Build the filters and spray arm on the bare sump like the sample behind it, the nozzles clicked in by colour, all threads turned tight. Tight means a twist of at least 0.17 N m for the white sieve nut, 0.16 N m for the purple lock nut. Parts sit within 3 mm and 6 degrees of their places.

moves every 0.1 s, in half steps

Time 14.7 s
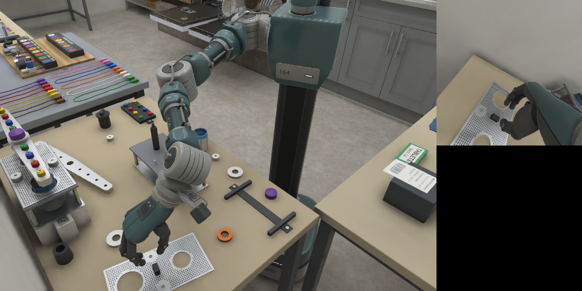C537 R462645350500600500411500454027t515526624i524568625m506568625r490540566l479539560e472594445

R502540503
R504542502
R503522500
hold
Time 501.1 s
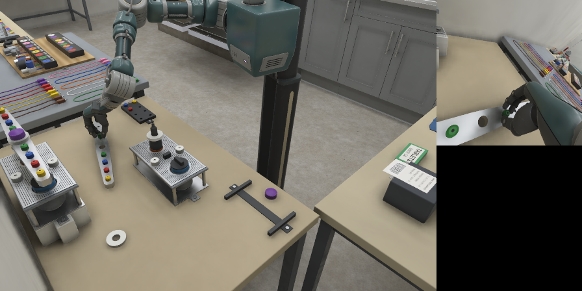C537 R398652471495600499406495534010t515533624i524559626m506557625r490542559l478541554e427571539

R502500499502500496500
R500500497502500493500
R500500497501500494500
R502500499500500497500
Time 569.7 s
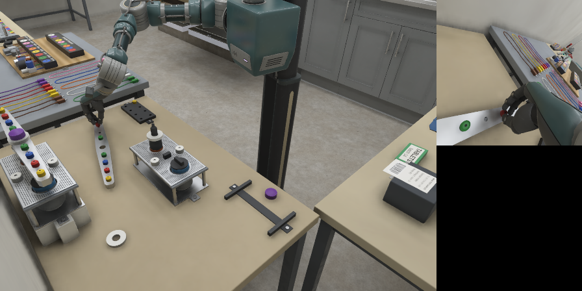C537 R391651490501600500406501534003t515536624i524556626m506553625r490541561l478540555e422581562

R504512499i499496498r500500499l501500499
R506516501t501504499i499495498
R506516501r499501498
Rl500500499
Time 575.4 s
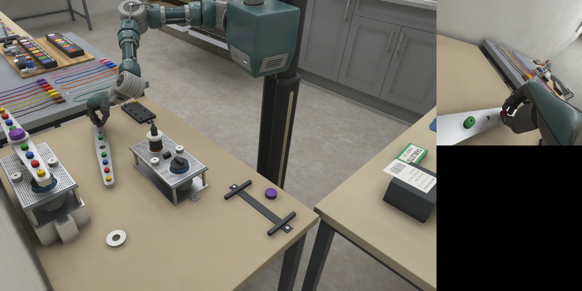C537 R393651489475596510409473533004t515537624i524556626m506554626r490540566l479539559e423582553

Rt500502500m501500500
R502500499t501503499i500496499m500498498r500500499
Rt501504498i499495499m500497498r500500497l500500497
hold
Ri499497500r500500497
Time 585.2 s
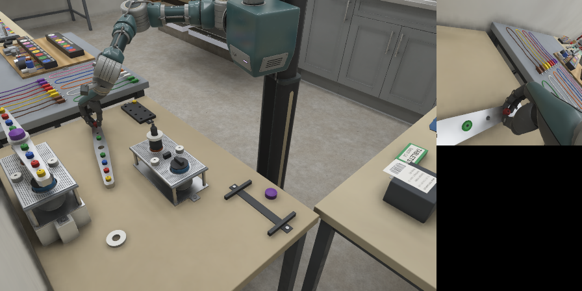C537 R389653489507599493406509534009t515535624i523559625m507558625r490542558l479541553e422583564

R503496500501500504500e499492496
R503500498502500506500
R503502498
R502502499
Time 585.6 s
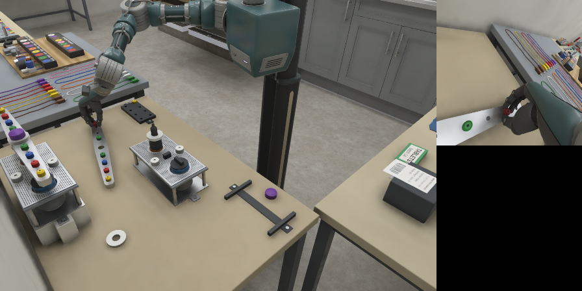C537 R389653489504600493406506534009t515535624i523559625m507558625r490542558l479541553e422582564

R501502502501500502500
R503500500
Ri500497499m500499499l500500501
hold
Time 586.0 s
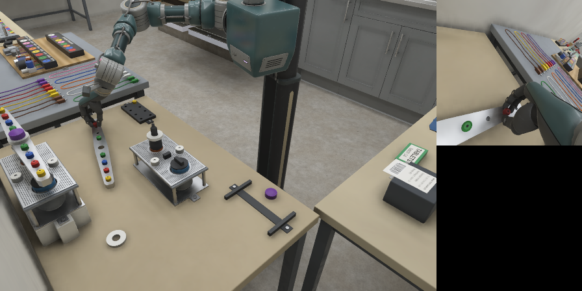C537 R389653489504600494406505534009t515535624i524559625m507558625r490542559l479541553e422582563

hold
R503500498503500500500t500504499
R503498498504500502500
R503498498504500502500
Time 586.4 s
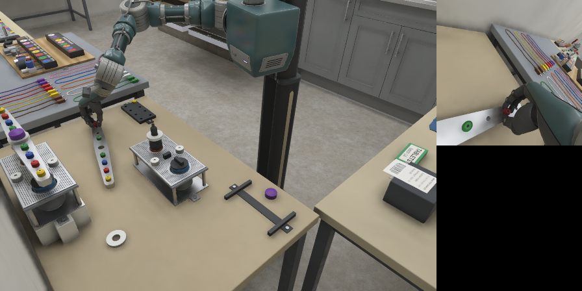C537 R389653489503600496406504534009t514535624i524559625m507558625r490542559l479541554e422582563

hold
hold
hold
R502500503496500501500
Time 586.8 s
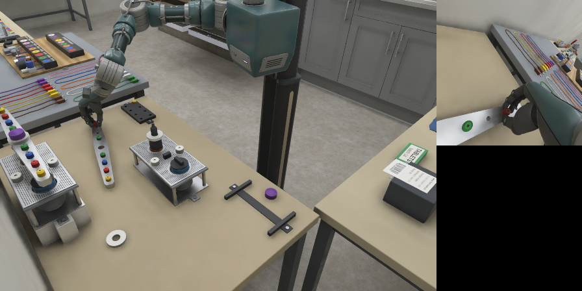C537 R389653489503600496406504534009t514535624i524559625m507558624r490542559l479541554e422582562

R502500503491500502500
R502498503491500502500
hold
hold
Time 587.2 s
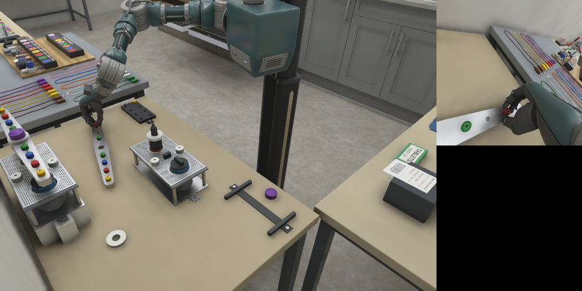C537 R389653489502600491406505534009t514535624i524559625m507558624r490542559l479541554e422582565

R503500498
hold
hold
R503500500
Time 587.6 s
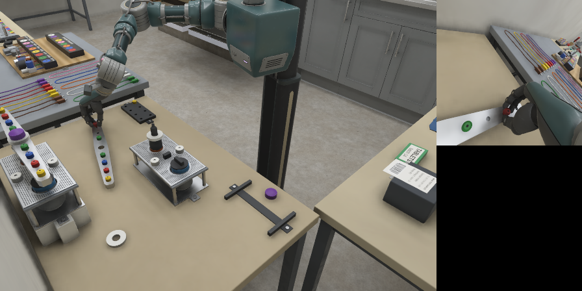C537 R389653489502600491406505534009t514535624i524559625m507558624r490542559l479541554e422583565

hold
Rt502504499
R502500499
hold
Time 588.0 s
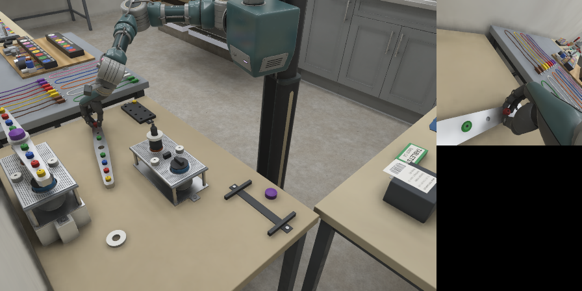C537 R389653489502600491406505534009t515535624i524559625m507558624r490542559l479541554e422583565

hold
Rt501503499i499498499
Rt500501500i500499500
Rt500499500i500501500m500501500
Rt500499500i500501500m500502500
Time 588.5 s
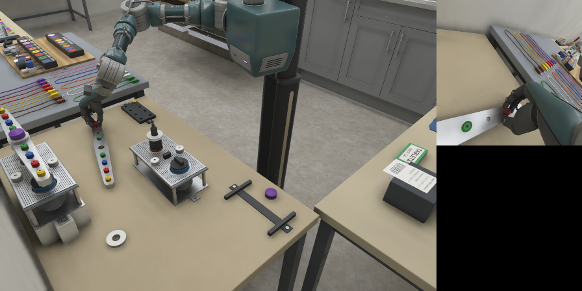C537 R389653489502600491406505534010t515534624i524560625m507558624r490542559l479541554e422583565

Rt500498500i500502500m500503500
Rt500497500i500503500m500503500
hold
Ri500502500m500502501r500500502l500500502
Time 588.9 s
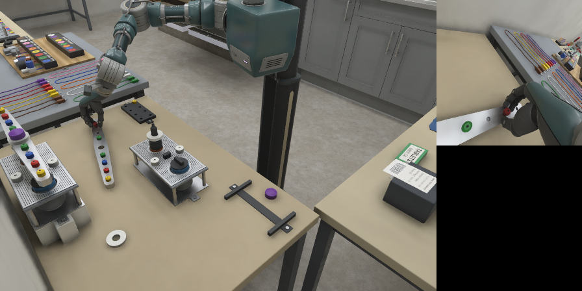C537 R389654489502600491406505534016t515531624i524563625m507561624r490542559l479541554e422583565

R503498500m500502501r500500503l501498503
Rr499501504
Rt500499500r500500502l501499503
R502494499m500501500r500500502l500500502
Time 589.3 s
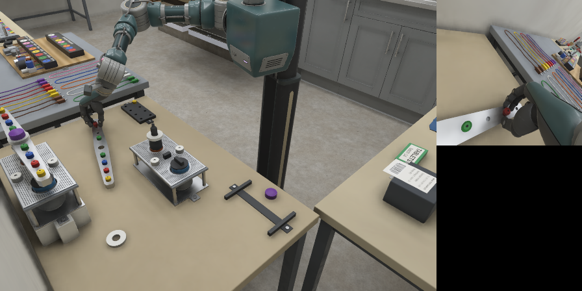C537 R389654489502600491406505534018t515530624i524564625m507563625r490542563l479539557e422583565

R502488499l500500502
R503484498510500503500r500500502
R503484498518500503500r500499501l500500501
R503490495514500502500r500499501l500500501
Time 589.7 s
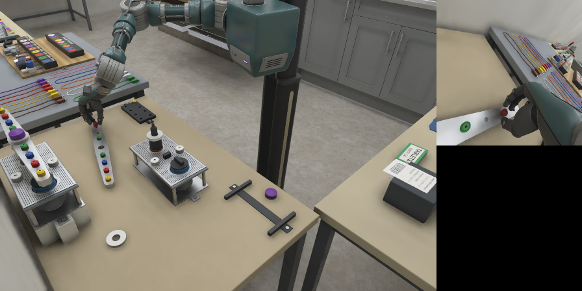C537 R389651489501600499406501534019t514530624i524564625m507564625r490542564l479539559e422581562

Rr500499501
hold
Rr500499501
Rt500502500i500497500m500497500
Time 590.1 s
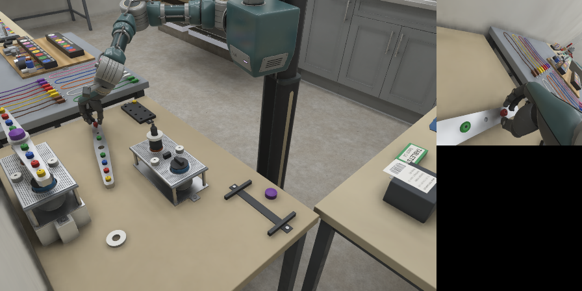C537 R389651489501600500406501534019t514530624i524564625m507564625r490541566l479539559e423581561

R502498499t500504500i500495500m500495500
R500498500i500495500
Rt500504500i500494500m500495500
R501500502501500502500t500504500i500494500m500495500
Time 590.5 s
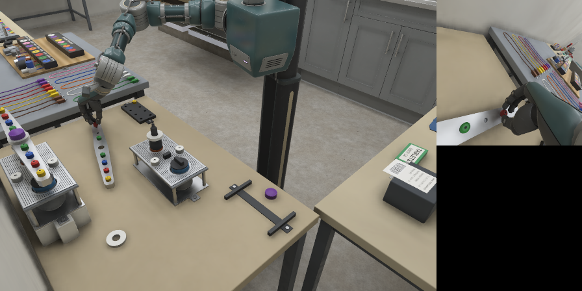C537 R389651489501600500406501534008t515534624i524557626m507558625r490540566l479539559e423581561

Rt500504500i500494500m500495500
Rt500499500i499498500m500495500
Rt501501500i499497499m500499500
Rt501505498i499496498m500499499r500500499l500501499
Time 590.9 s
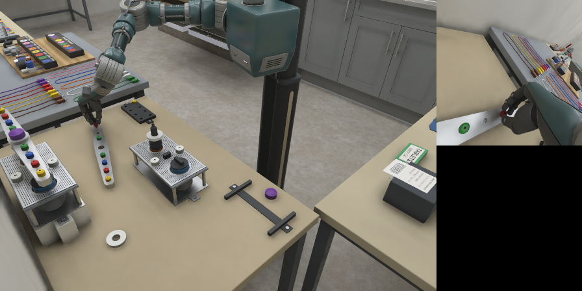C537 R389651489500600500406500534005t514534625i524555626m507554625r490540566l479539559e423581561

R503500498t501507498r500500497l501500498
Rm499499499l501500497
Rt501505499r500500497l501500497
Rt501504499m500498499r500501498
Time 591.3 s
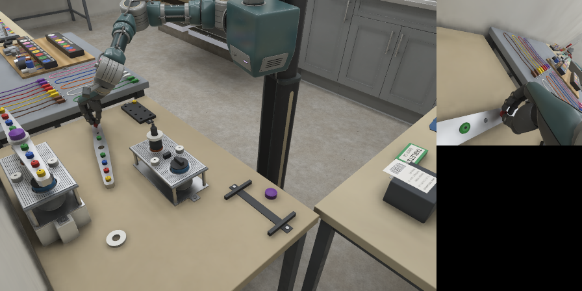C537 R389651489500600500406500534002t514537624i524554625m506554625r490540562l479539556e423581561

R503500500r500501498
R503504500l500501499
R504508499
hold
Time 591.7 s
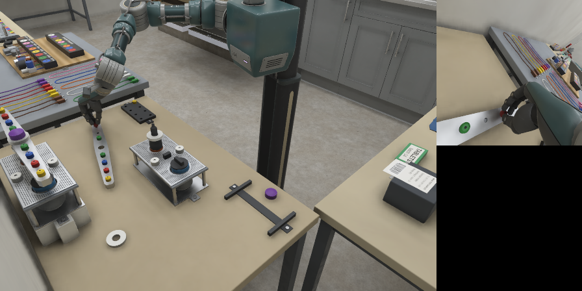C537 R389651489500600500406500534002t515537624i524554625m507554625r490541561l479540555e423581561

hold
Rt500505499m499497499r499500499l500500499
hold
R503506500r500501498
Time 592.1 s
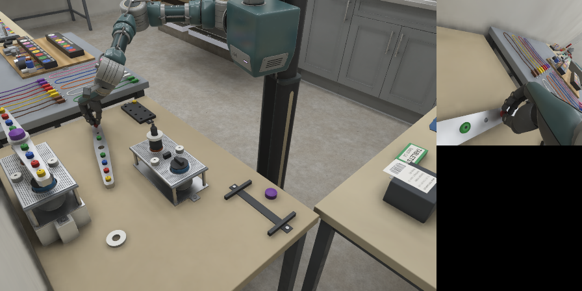C537 R389651489500600500406500534002t514537624i524554625m506554625r490541560l479540554e423581561

R503510500t501505499
R504516502
R506516501
Ri499496499m501499499
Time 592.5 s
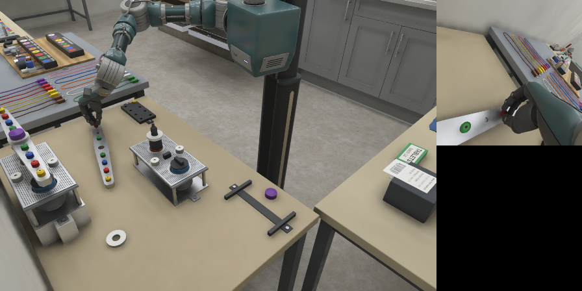C537 R389652489500600500406500534001t514537624i524554625m506553624r490542559l479540554e423582561

hold
hold
R503520500
R504524502
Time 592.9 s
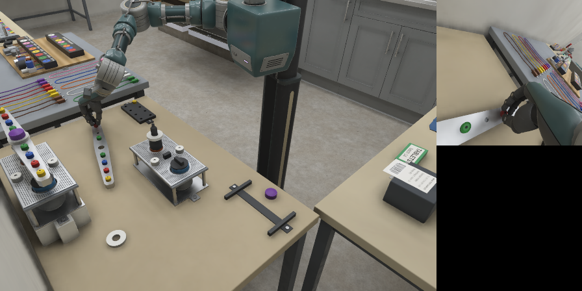C537 R389652489500600500406500534001t514537624i525554625m506553624r490542559l479540554e423582561

R504524502
hold
hold
R505524503
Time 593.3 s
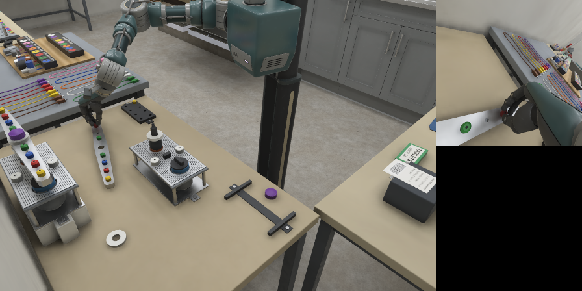C537 R389652489500600500406500534002t514537624i525553625m506553624r490542559l479540554e423582560

R504526505
hold
hold
R504528505
R505530506
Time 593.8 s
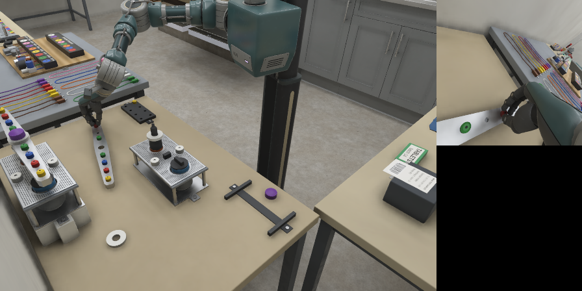C537 R389652489500600499406500534002t514536624i525553625m506553624r490542559l479540554e423582561

hold
hold
R504506502e499494496
R503492498
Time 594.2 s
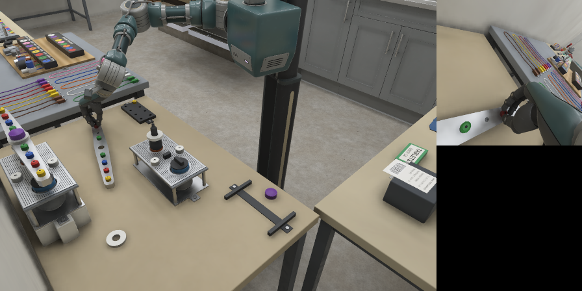C537 R389653489500600499406500534002t514536624i525553625m507553624r490542559l479540554e423582561

R503490498
R503492498
R504494499500500500500t501503499m500499500
Rr500500501
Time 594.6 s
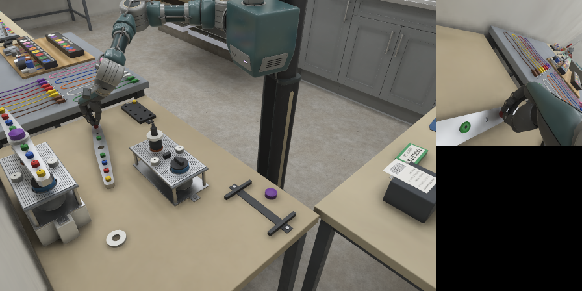C537 R389652489501600500406501534000t515540623i524551625m507552624r490542559l479540554e422581561

R504498502
R509492511500502500500t500497501i500503501m500503501r500500502l500500502
R517484525500504500500t500491501i501510501m500510501r500498503
R530484550500508500500t500488501i500515501m500514501r500498504
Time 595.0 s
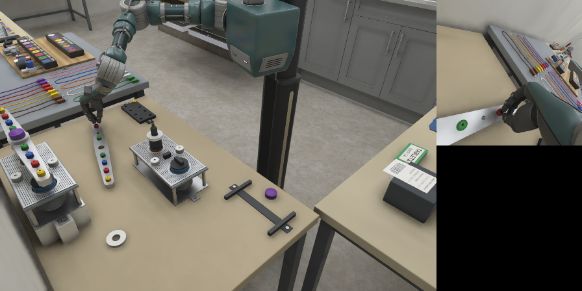C537 R390650492501600500406501535002t515537624i524554625m507555625r490541561l478540555e422580563

R543492573500514500500t500489500i500513500r500499505l500500502
R553498589500516500500t500494500r500500502
R555500592500516500500r500500502l500500502e510494571
R556500593502516499500l500500502
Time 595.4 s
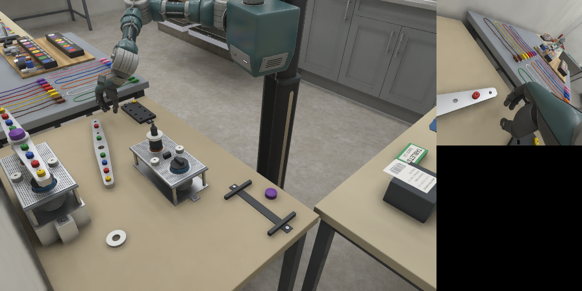C537 R399649506501600499410501543024t515527624i524566625m507566625r490540565l478540557e424579578

R555498592502516499500
R555500589502516499500l501499502
R552500584502514499500
R540506563502510499500e520502551
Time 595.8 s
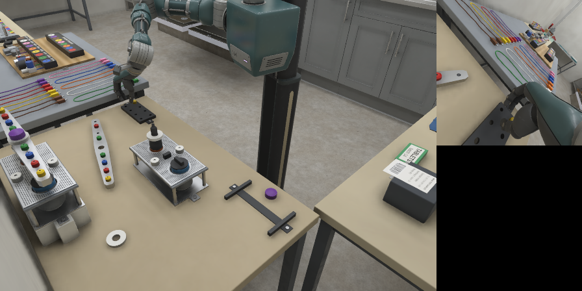C537 R411649527501600500416501554025t515527624i524567625m507567625r490540566l479539560e428580594

R525510541500508500500
R514508517
hold
R502500499503500500500
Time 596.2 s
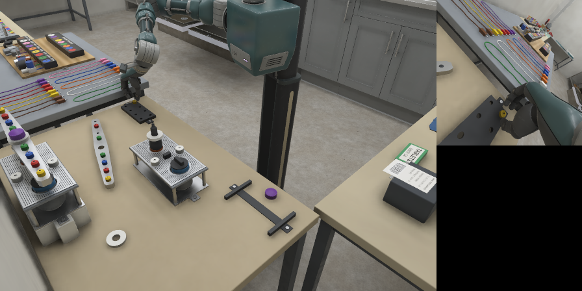C537 R414651533501600499418501557025t515527624i524567625m507567625r490540566l479539560e430580598

hold
hold
R503510500
R501522502
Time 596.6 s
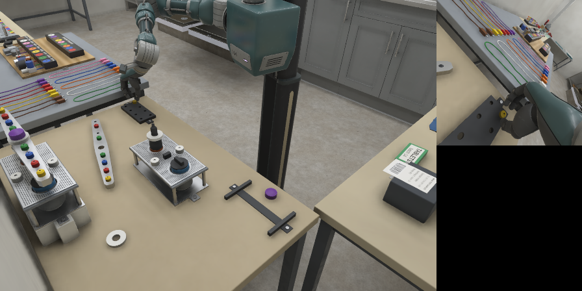C537 R414651533501600500418500557025t515527624i524567625m507567625r490540566l479539560e430580597

R501526502
R503520500
hold
hold
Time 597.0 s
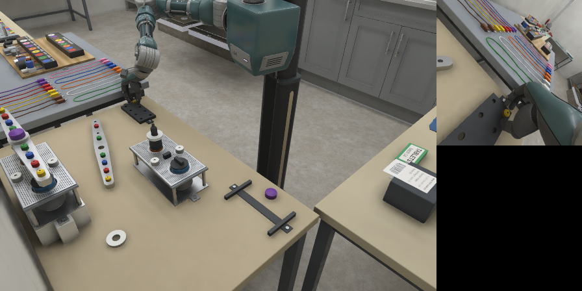C537 R414655533501600500418500557024t515527624i524567625m507567625r490540566l479539560e430582597

hold
Rt500502500i500498500m500497500
Rt500504500i500492500m500495500
Ri500497500m500495500
R502504499t500505500i500501500m500499500
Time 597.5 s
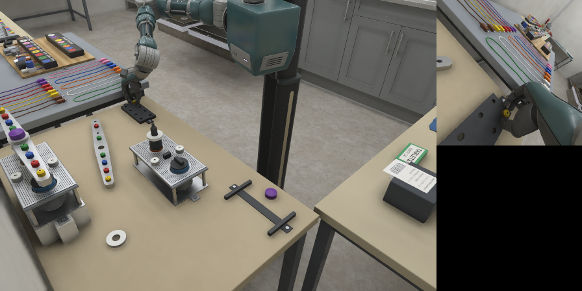C537 R413655533501600500418500557020t515529624i524565626m507563626r490540566l479539560e430582597

Rt500505500
hold
Rt501506500
Rt501503499i500497499m500497499
Rt502507498i499495499m499495498r500500499l500500498
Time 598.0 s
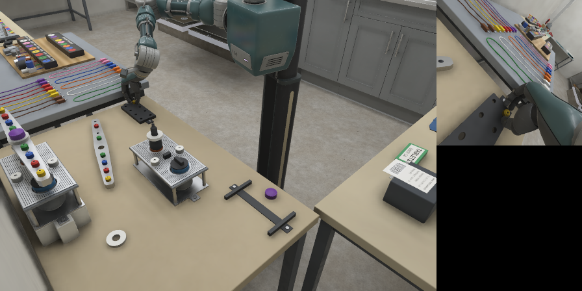C537 R414655533501600500418501557018t514532625i524566625m507565626r490540566l479539560e430582597

Rt502508498i499495499m499494498r500500497l500500497
Rt501506498
Rt501505498r500500497l500500497
Rt501506498i500496499m500495498r500500497
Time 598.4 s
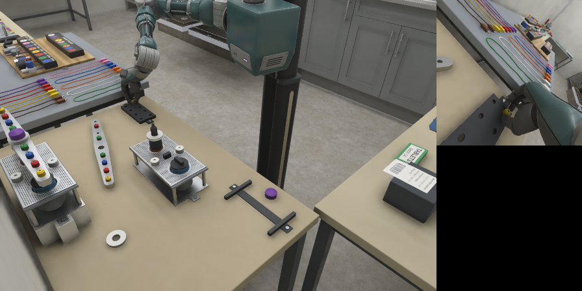C537 R413655533500600500418500557014t515535623i523565625m506563625r491540563l479539556e429582597

Rt501507498i500495499l501501498
Rr500500497l501501498
R504502499
R504500499r499500497l500500498
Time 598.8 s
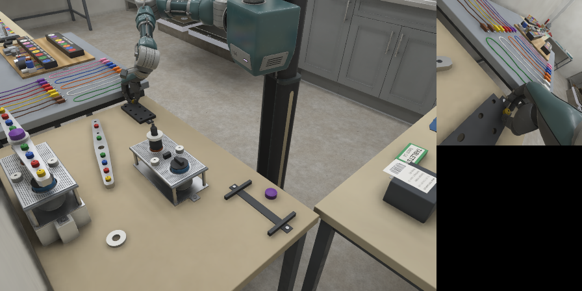C537 R413655533500600500418500557013t515536623i524565626m506563625r491540560l479540554e429582597

hold
Rr500501498l500500498
Rl500501498
Rr500501499
Rr499501499l500501499
Rr499501499l500501499
Rr500502499
hold
Rr500502499
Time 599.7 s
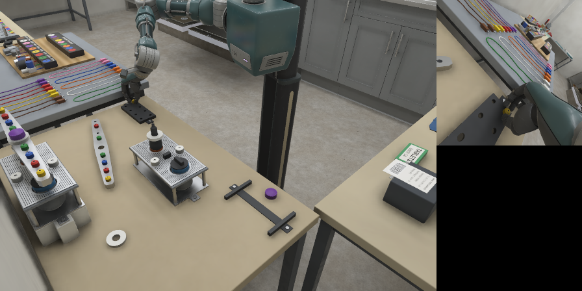C537 R413655533501600500418500557013t515536623i524565626m506563625r490543556l478542551e429582597

hold
R503498498
hold
hold
Ri499494498
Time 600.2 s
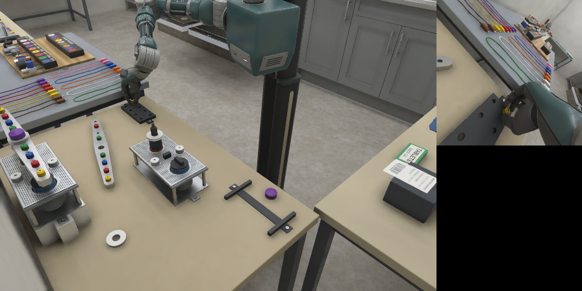C537 R413655533501600500418500557011t516537623i524566626m506561625r490543556l478542550e429582597

hold
hold
hold
hold
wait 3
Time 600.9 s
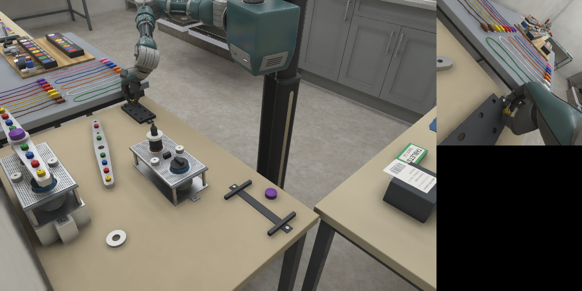C537 R413655533501600500418500557011t516537623i524566626m506561625r490543556l478542550e429582597

R503492500
R502484499
R498474494500498500500t499504499i500498500m500498500
R490468485500496500500t499503499i500500501m500499500r500500501l500500501
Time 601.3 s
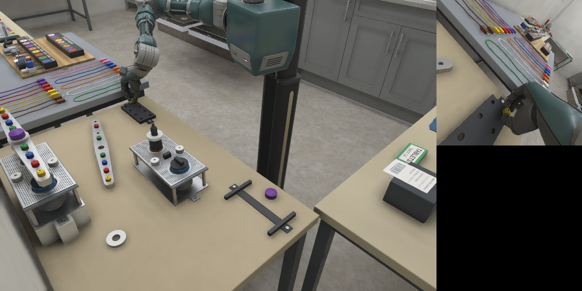C537 R413652533501600500418500557009t516537623i523562625m506561625r490543556l478542550e430581597

R473474463500492500500m500498500
R455484441500488500500t500504499i500498499m500497499r500499501e483484452
R443492425500486500500
R439494421500484500500
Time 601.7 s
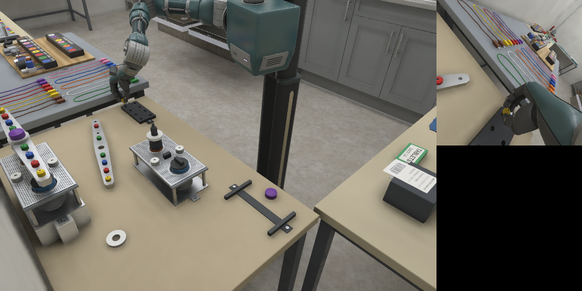C537 R405649522501600500414501550010t515537623i524562625m506561625r490543557l478542551e426578589

R439498421498482501500t500505499m500496499
R439500423498482501500t500506499i499498500e487500442
R440502425498484501500t500507498r500501499e489500438
R445504428500486503500e491504441
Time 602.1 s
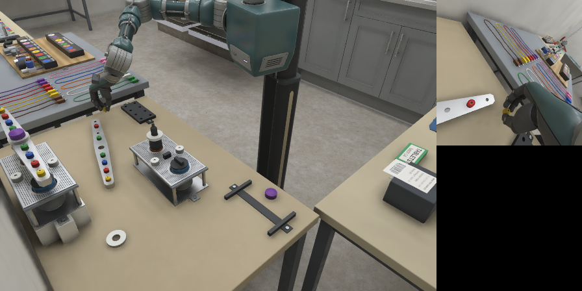C537 R392649506502600500408501540009t515537624i523562625m506561625r490543557l478542551e423578576

R459512446500488503500t500508497i500496499m500495498e494508451
R475518466498492501500
R490514485
hold
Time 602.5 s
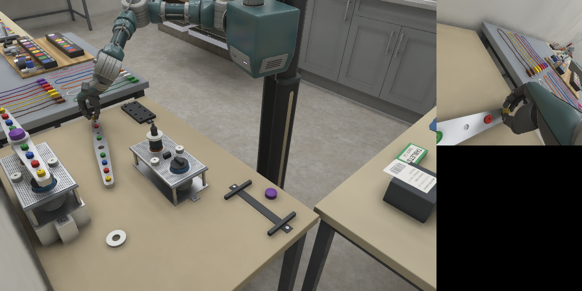C537 R385652498501600500406501534009t515538623i524562625m506561625r490543556l478542551e423580568

hold
hold
R509490505501500502500
R521480514502500503500
